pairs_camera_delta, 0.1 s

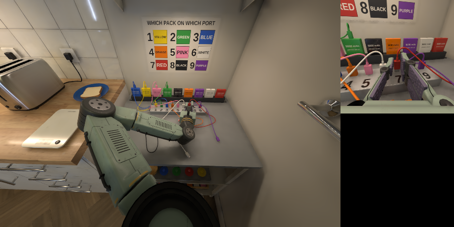R 120 -52 715, 20 -64 75, 98 13 -15, 16. Base. Head 1 45. Camera 528, 0 -71 -70

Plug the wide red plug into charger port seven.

position x=+0 y=+7 z=+7 rotation rx=-0.2 ry=+0.0 rz=+0.0 grip=-16 | base forward=+0 left=+0 turn_left=+0.0 | head pan=-0.1 tilt=+0.0
